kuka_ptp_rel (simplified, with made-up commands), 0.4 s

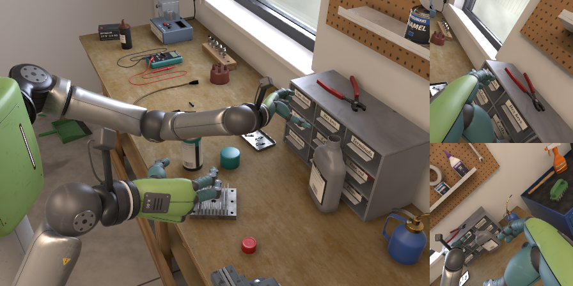R joints 60 41 -24 115 73 -70 92, 545 -101 406, 7 94 -33, 98 -12 -13, 72, tips 15 2 124, 24 88 125, 6 91 125, -10 40 66, -21 39 60. L joints 60 18 -36 77 -28 -97 138, 754 325 278, 89 26 -37, 28 -96 0, 96, tips 15 32 111, 21 -125 111, 4 -126 112, -13 -125 110, -29 -119 90. Camera 682 -644 887, -13 79 -60, 99 16 -1

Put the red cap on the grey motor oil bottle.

R: PTP_REL {A1 -0.17, A2 -3.22, A3 -5.66, A4 -5.27, A5 1.38, A6 1.65, A7 -18.82}
R: GRIP(56.5)
R: SET_thumb({thumb_x 0.0, thumb_y 7.9, thumb_z 0.1})
R: SET_index({index_x 0.0, index_y -4.1, index_z -0.2})
R: SET_middle({middle_x 0.0, middle_y -3.2, middle_z -0.5})
R: SET_ring({ring_x 0.1, ring_y -0.1, ring_z -0.9})
R: SET_little({little_x 0.3, little_y 0.0, little_z -1.6})
L: PTP_REL {A1 -8.34, A2 3.28, A3 -1.26, A4 8.39, A5 -0.97, A6 -2.20, A7 3.79}
L: SET_thumb({thumb_x 0.1, thumb_y -2.7, thumb_z 2.2})
L: SET_index({index_x -0.1, index_y 2.9, index_z 2.3})
L: SET_middle({middle_x 0.4, middle_y 2.6, middle_z 1.0})
